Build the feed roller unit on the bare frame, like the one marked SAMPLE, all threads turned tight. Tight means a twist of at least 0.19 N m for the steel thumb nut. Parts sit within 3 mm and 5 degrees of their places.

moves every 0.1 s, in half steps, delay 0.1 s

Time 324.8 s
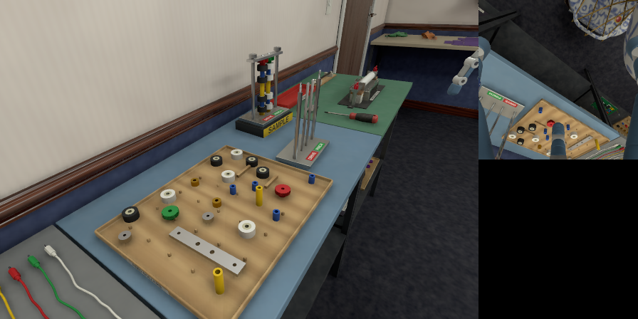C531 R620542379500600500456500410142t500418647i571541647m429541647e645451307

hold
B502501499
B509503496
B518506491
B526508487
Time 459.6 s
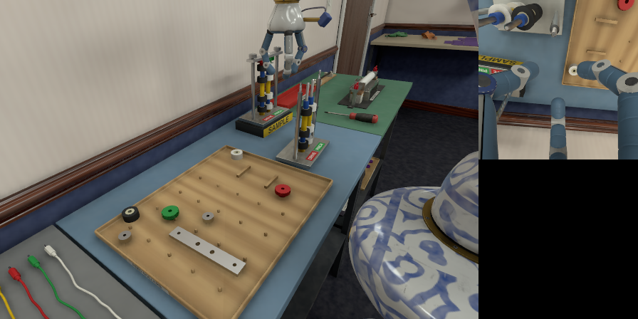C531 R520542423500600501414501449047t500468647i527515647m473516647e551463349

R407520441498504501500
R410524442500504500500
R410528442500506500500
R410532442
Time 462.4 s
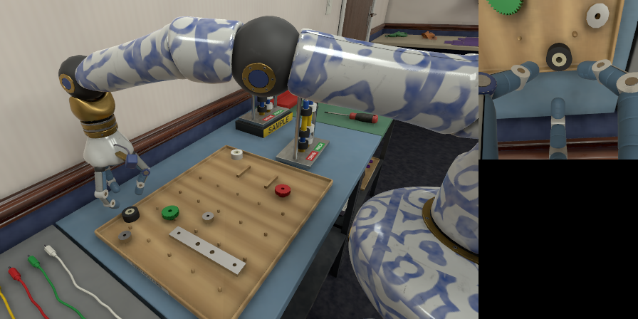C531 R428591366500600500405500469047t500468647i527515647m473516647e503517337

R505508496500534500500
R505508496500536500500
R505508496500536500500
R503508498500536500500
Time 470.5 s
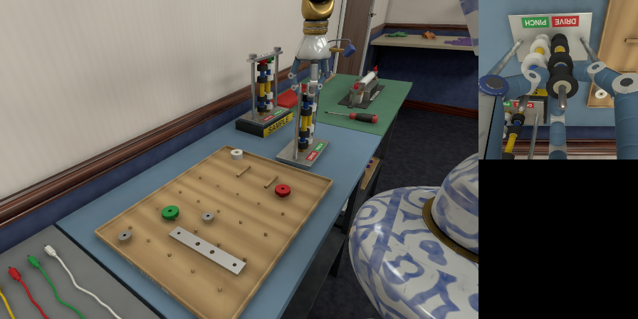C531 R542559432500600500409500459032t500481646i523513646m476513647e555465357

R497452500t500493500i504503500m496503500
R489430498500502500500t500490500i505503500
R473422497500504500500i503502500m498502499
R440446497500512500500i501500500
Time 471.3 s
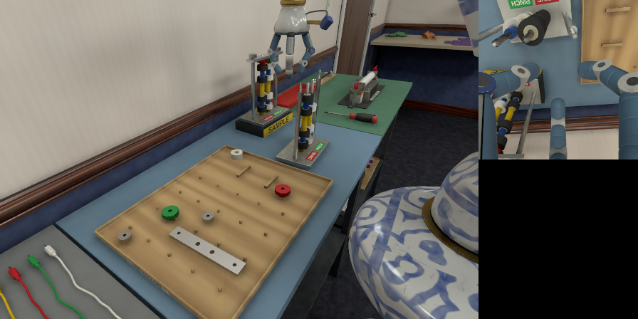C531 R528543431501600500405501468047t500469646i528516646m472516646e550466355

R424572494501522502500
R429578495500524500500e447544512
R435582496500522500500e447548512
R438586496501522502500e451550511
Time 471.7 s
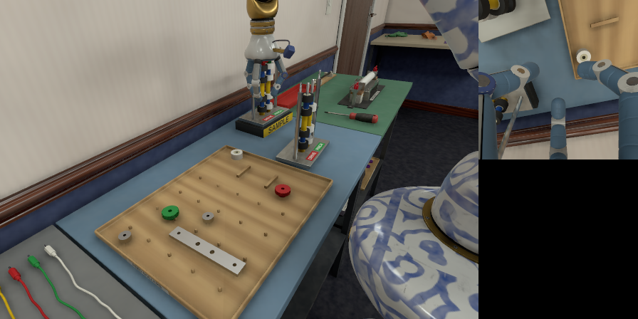C531 R508560430501600500401501487047t500469646i528515646m473516646e539475358

R444588494501522502500e455550513
R448588496501522502500e458552514
R453586497501520502500e462554513
R466572498501512502500
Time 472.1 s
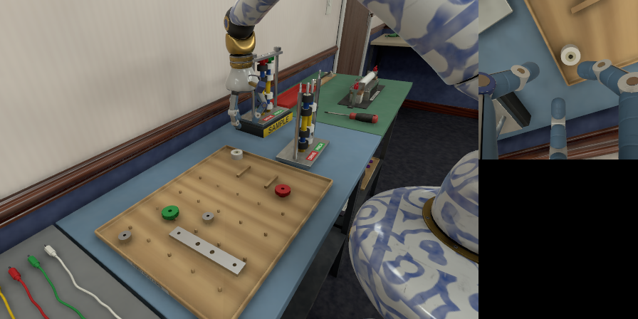C531 R497576429501600500400501502047t500469646i528515646m473516646e528486361

R479552498500506503500
R492526499
hold
hold
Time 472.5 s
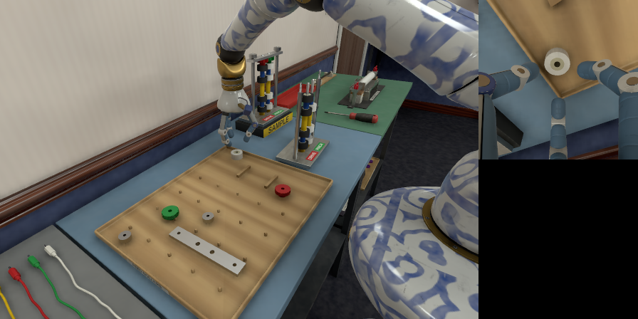C531 R490590429500600499401500510047t500469646i528515646m473516646e524494363

hold
R503524500
R504548499
R504556499
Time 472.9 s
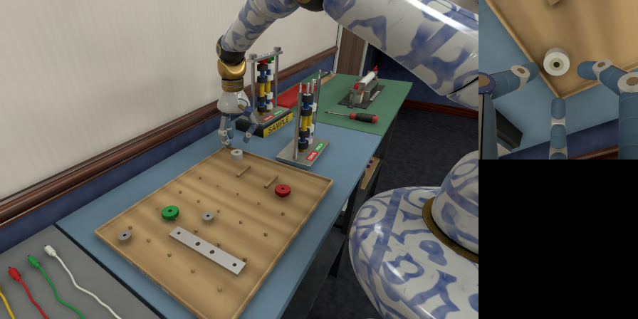C531 R490591429500600500400500510047t500469646i528515646m473516646e524495364

R503548500
R500528500
R502510499
hold
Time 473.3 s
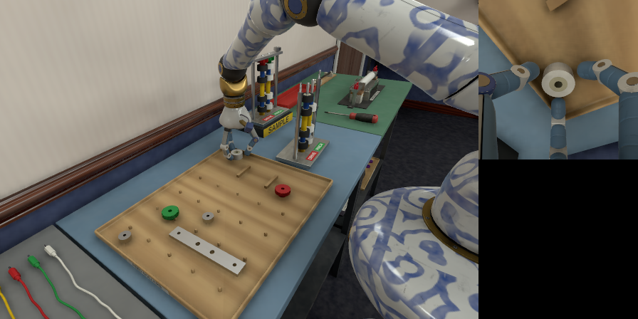C531 R490603429500600500400500510047t500469646i528515646m473516646e523499366

hold
hold
hold
Rt500504500i496498500m504498500
hold
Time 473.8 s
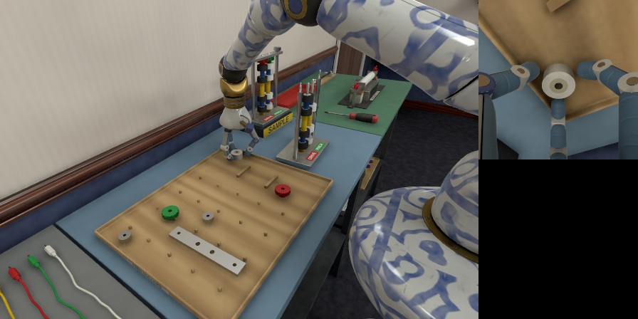C531 R491603428500600500400500510046t500469646i527515646m473516646e523499366

Rt500504500m504498500
Rt500504500i496498500m504498500
Rt500504500m503498500
Rt500504500i496498500m503498500
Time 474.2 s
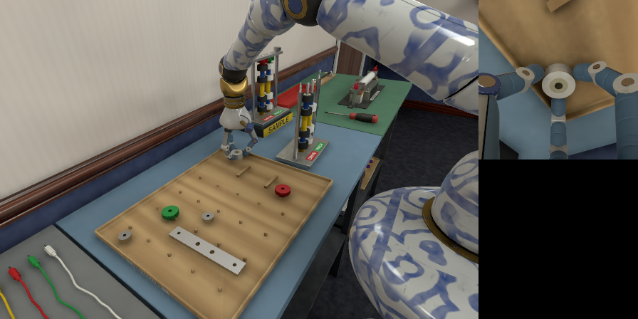C531 R491603428500600500400500510035t500475646i523513646m478513646e523499366

Rt500501500i496498500m501499500
Rt500502500i497498499m503498499
Rt500505498i493496497m508495497
Rt500508497i490494495m512494495
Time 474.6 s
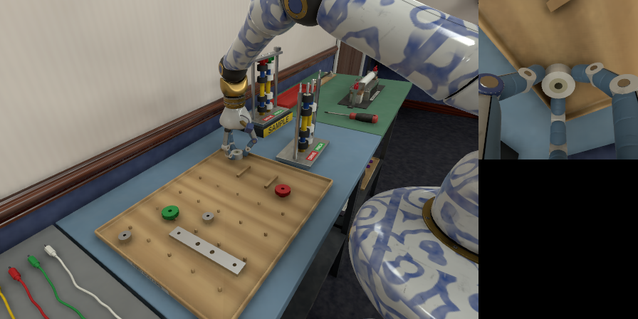C531 R491603428500600500400500510033t500476647i521512647m479512647e523499366

R501490502m511494495
R504468502
R514446502502494499500
R531426505500486500500m510495496
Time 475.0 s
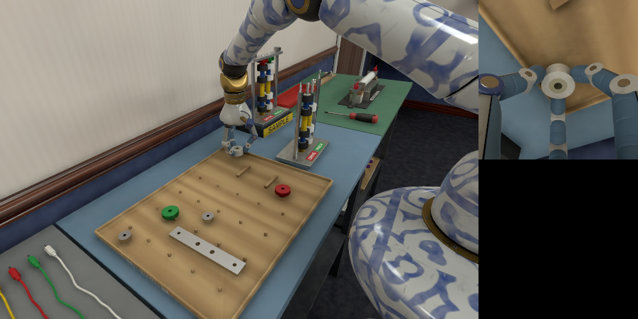C531 R491598429500600500400500509031t500476646i520512646m480511646e524497365

R543416508500480500500e532446489
R551414512500476500500e536446488
R554416510499474498500e540448490
R558420512499474498500e542452494
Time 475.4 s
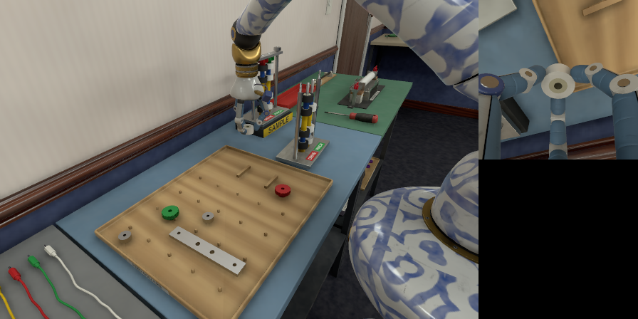C531 R499582430499600501400499496031t500476646i520512646m480511646e530486362

R562420514500474500500e544456492
R564422513499474498500
R567426513499474498500
R568428515500474500500
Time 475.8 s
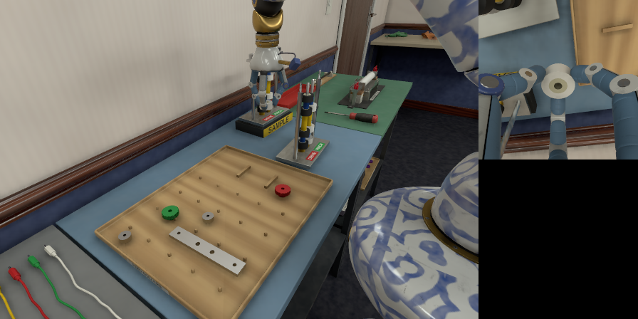C531 R513565433500600500403500477031t500476646i520512646m480511646e540476360

R573432516500474500500
R576436516499474498500
R577444518499474498500
R582450517499476498500t500508497i492494496
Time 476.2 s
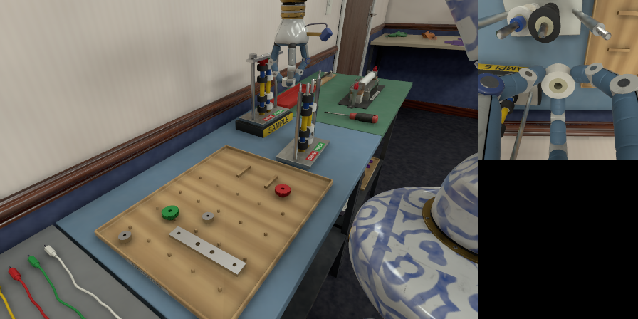C531 R531549436500600500410500456031t500476646i520512646m480511646e551469359

R576464516500482500500
R559480513
R536492508
R515496504499500498500
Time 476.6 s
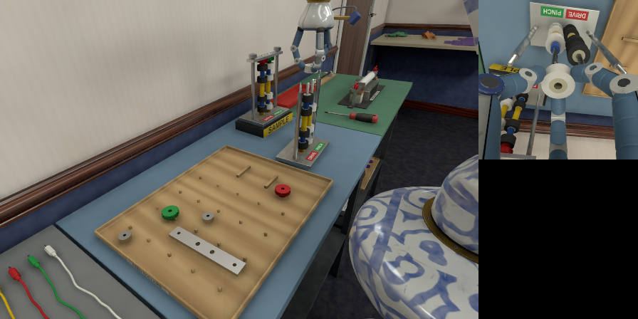C531 R545542439499600500416500446031t500476646i521511646m480512646e558465359

hold
hold
R499516498
R499530498
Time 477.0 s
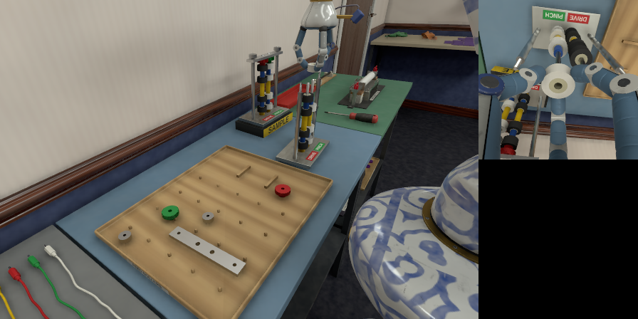C531 R546542439500600500416500446031t500476646i521511646m480512646e559465360

R499530498
R500522500
R500524500
R500530500
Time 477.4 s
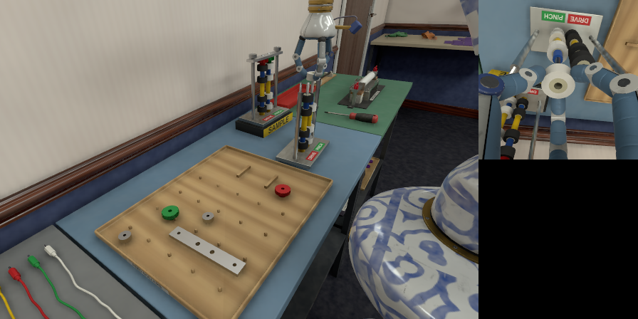C531 R546548439500600500416500446031t500476646i521511646m480512646e558466361

R500536500
R500534500
R500522500
hold
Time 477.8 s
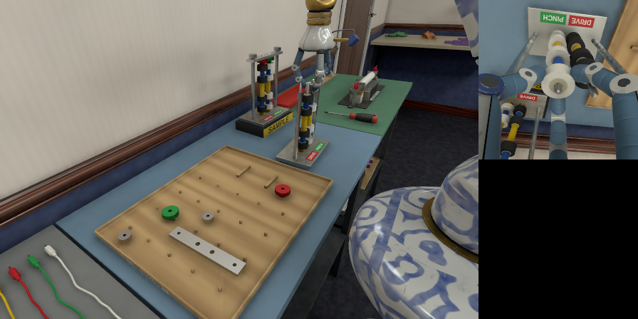C531 R546556439500600500416500446031t500476646i521511646m480512646e557468362

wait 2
Rt500504498i496497498m505498498
Rt500501500i499500500m501500500
Rt500499500i501500500m499500500
Rt500498500i501501500m498500500
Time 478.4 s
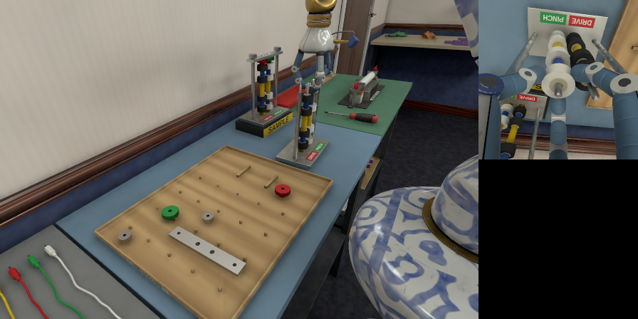C531 R546556439500600500416500446031t500476646i521511646m480512646e557468362

Rt500498500i502501500m498501500
Rt500497500i502501500m498501500
Rt500495500i504502500m496503500
Ri504503500m496503500
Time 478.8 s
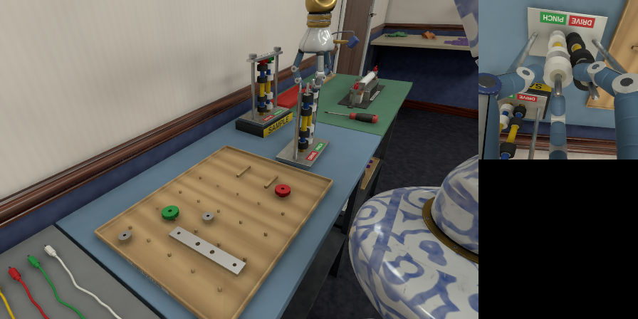C531 R546556439500600500416500446037t500473646i523513646m477513646e557468362

Rt500497500
Rm498501500
R500486500
R500462500
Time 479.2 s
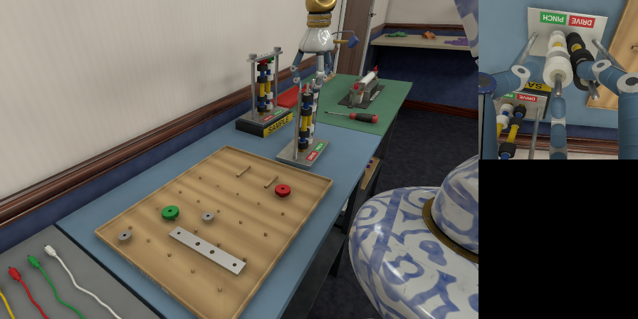C531 R546556439500600500416500446046t500469647i527515646m473516646e557468362

R493444483500498500500
R480438455500496500500e505468449
R468452426500494500500e507462432
R459478406500492500500
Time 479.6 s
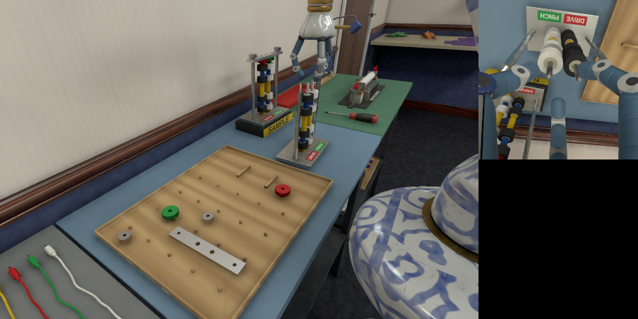C531 R544546435500600500416500445047t500469647i527516646m473516646e558464356

R457506400499492498500
R456528403499490498500
R458546409500490500500
R462558414498490501500
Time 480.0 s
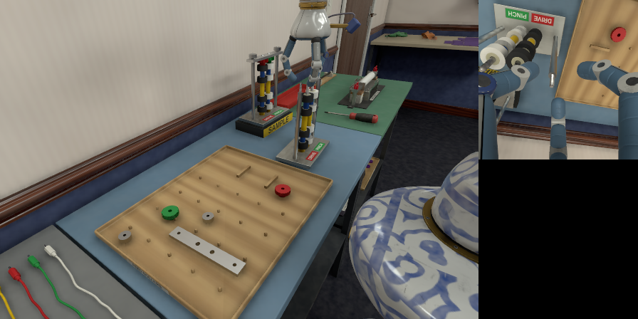C531 R536545417500600501419500441047t500469647i527516646m473516646e562457342

R465568419497492500500
R467576425499492498500
R470582432500492500500
R472588439498490501500
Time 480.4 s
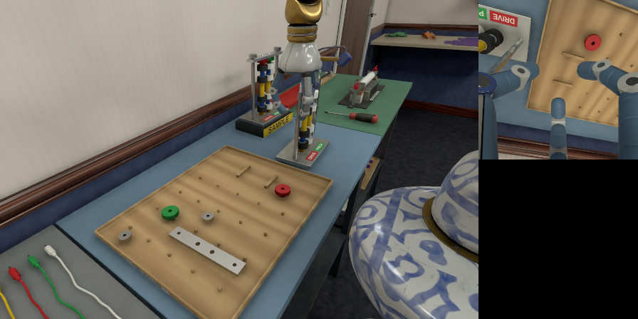C531 R527558399500600500423501436047t500469647i527516646m473516646e562455337

R475592446498490501500
R478594449500492500500
R482584459501494502500
R489566471
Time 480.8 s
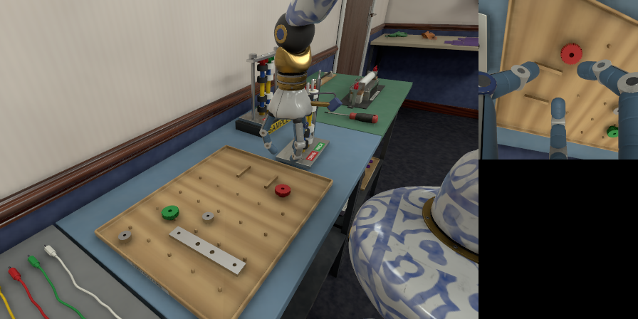C531 R520581385501600500428501430047t500469647i527516646m473516646e553459339

R495540486
R498516494
hold
hold
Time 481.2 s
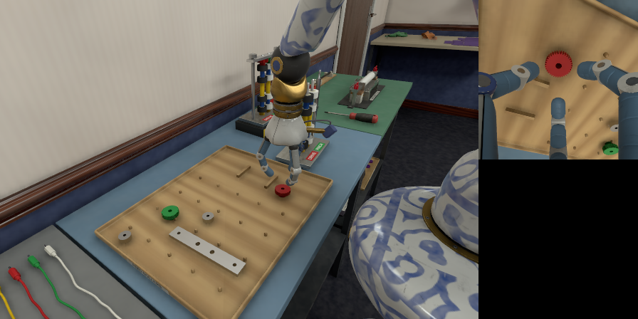C531 R519591381500600501429501429047t500469647i527516646m473516646e548462342

hold
R500524503
R498548501
R498556501e465530526
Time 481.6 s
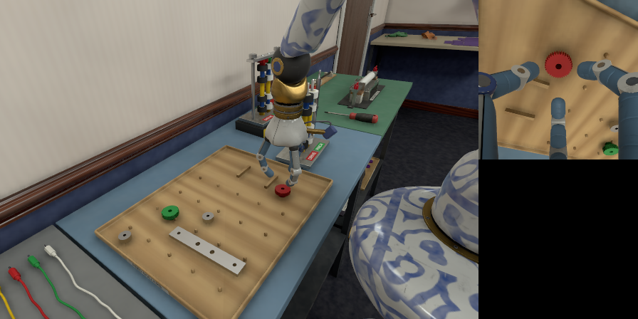C531 R519592381500600501429500429047t500469647i527516646m473516646e547463343

R500550500e468528524
R500530500e482518516
R500510500498500501500e495506506
Re501500502
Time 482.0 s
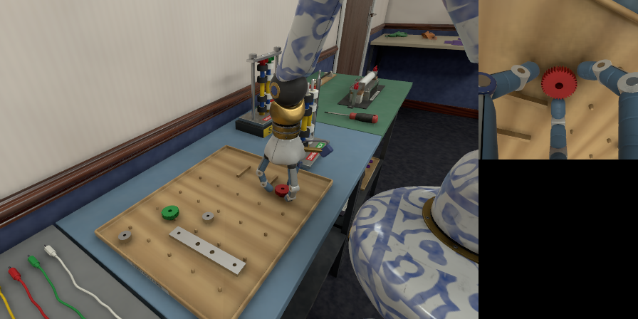C531 R518603381500600500429501429047t500469647i527516646m473516646e541468348

hold
Rt500503500i498499500m502499500
Rt500505500i496498500m504498500
Rt500505500
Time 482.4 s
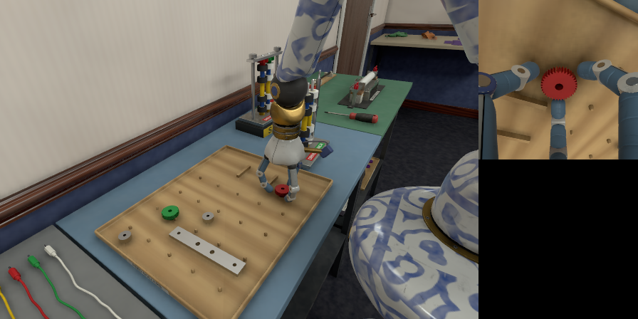C531 R519603381500600500429500429046t500469647i527515646m473516646e541468348

Rt500505500i496498500m504498500
Rt500505500i496498500m504497500
Rt500505500i496498500m504497500
Rt500505500i496498500m504497500
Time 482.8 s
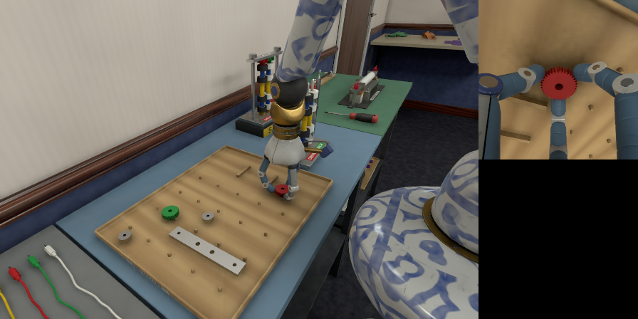C531 R519603381500600500429500429034t500476647i522513646m478513647e541468348

Rt500502499i498498499m502499499
Rt500505498i494496497m507496497
Rt500508496i490493495m511494495
R500496500i489494495m511494495
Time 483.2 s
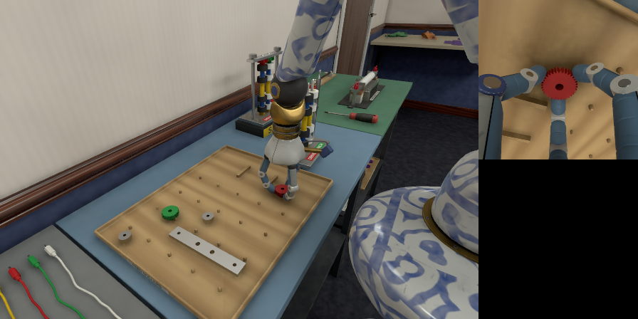C531 R519603381500600500429500429031t500477647i521512646m479512647e541468348

R501476502
R502450506i490494496
R506424515502504499500
R509406523502510499500
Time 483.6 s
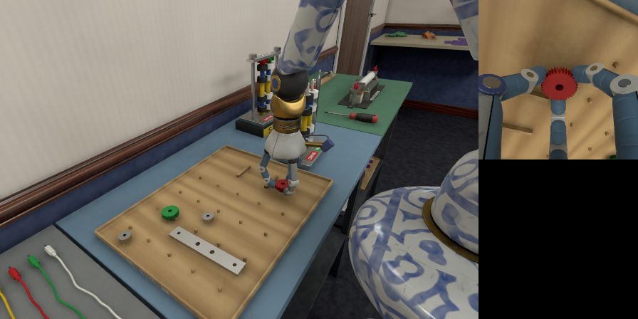C531 R519597381500600500429500429030t500478646i521512646m480512646e544465346

R512400531499514498500
R516400535499516498500
R518400541500516500500
R519402546500516500500
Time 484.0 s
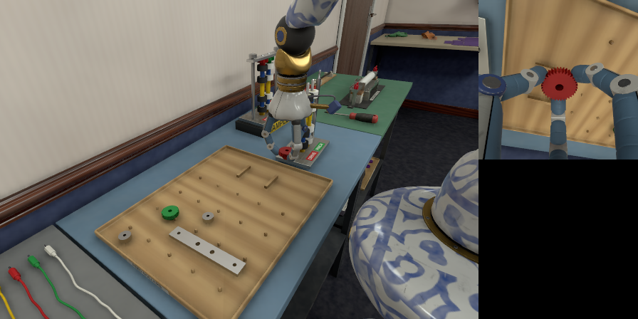C531 R521576387500600500423500436030t500478646i521512646m480512646e555458338

R521404552499516498500
R523410558499514498500
R526416563500514500500
R529422570502516499500
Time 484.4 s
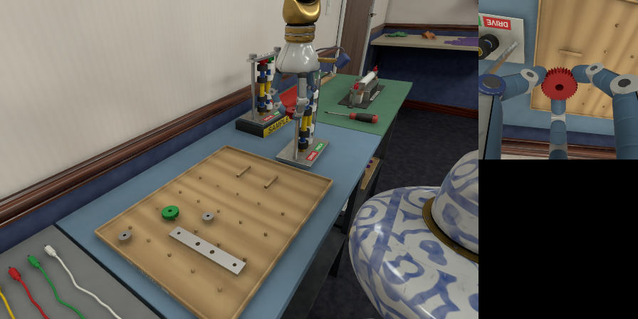C531 R526555398500600500416500445030t500478646i521512646m480512646e563455336

R534434580500516497500
R537448587499516498500
R539472593500516500500
R539492593500514500500
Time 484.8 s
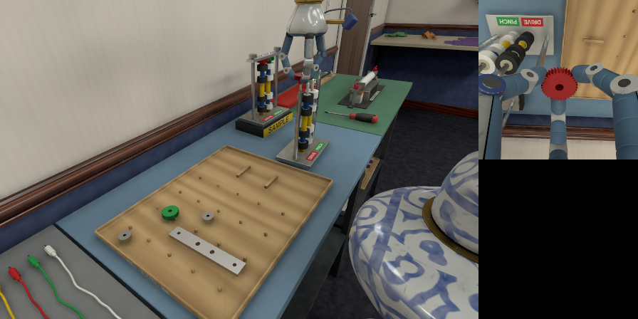C531 R533541414500600500410500456030t500478646i521512646m480512646e562456341

R531508576500508500500
R523518552e480522537
R512514526
hold
